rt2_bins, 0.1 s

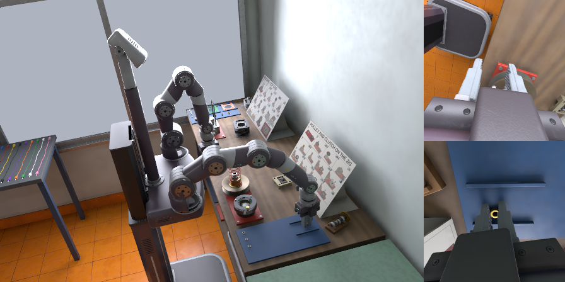R 558 -256 20, -1 0 -100, -98 -19 1, 15. L 233 189 130, 0 0 -100, 99 17 0, 39. Base. Camera 43 -1288 1188, 12 84 -53, 97 -21 -11

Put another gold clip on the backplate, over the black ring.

0 127 129 138 128 128 131 255 128 128 128 128 128 128 148 128 128 128
